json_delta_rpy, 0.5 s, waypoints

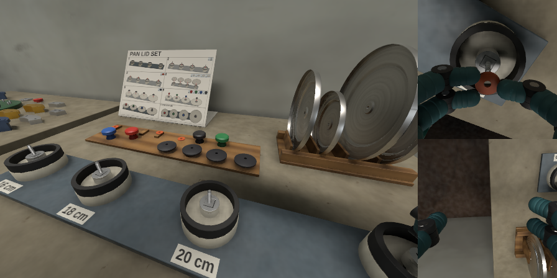R 308 -422 339, 0 1 -100, -1 100 1, 80, tips 0 -49 145, 12 48 147, -12 48 147. L 334 -175 77, 1 0 -100, 43 -90 0, 14, tips 0 17 130, 12 -14 130, -12 -14 130. Base. Head 18 29. Camera 194 28 234, 83 27 -48, 31 -95 0

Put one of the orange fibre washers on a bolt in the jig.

{"right": {"position": {"x": 0.3, "y": 0.1, "z": -0.2}, "rotation": {"roll": -0.3, "pitch": 0.1, "yaw": -0.5}, "grip": 0.64, "thumb": {"thumb_x": 0.0, "thumb_y": -0.7, "thumb_z": 0.4}, "index": {"index_x": 0.0, "index_y": 0.6, "index_z": 0.0}, "middle": {"middle_x": 0.0, "middle_y": 0.6, "middle_z": 0.0}}, "left": {"position": {"x": 5.2, "y": 2.5, "z": -10.8}, "rotation": {"roll": -0.4, "pitch": 0.0, "yaw": 0.6}, "grip": 0.00, "thumb": {"thumb_x": 0.0, "thumb_y": -2.3, "thumb_z": -1.8}, "index": {"index_x": 0.0, "index_y": 2.2, "index_z": -0.9}, "middle": {"middle_x": 0.0, "middle_y": 2.3, "middle_z": -0.9}}, "base": {"forward": 0.0, "left": -0.3, "turn_left": 0.0}, "head": {"pan": -0.2, "tilt": -0.1}}
